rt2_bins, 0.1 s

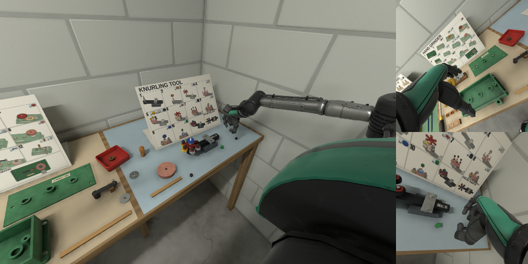R 461 -542 943, -1 1 -100, 95 -30 -2, 13, tips 17 27 107, 18 67 108, 6 43 74, -10 40 66, -21 39 59. L 439 264 1102, 0 0 -100, -100 0 0, 96, tips 15 12 123, 21 -106 124, 4 -106 125, -13 -107 122, -28 -104 102. Base. Head -38 34. Camera 101 -54 1369, 61 -50 -61, -61 -79 4

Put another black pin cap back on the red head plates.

0 127 116 127 128 128 142 219 128 128 128 128 128 128 128 128 128 128 128 128 128 128 128 128 128 128 128 128 128 0 128 128 128 128 128 128 128 128 128 128 128 128 128 128 128 128 128 128 128 128
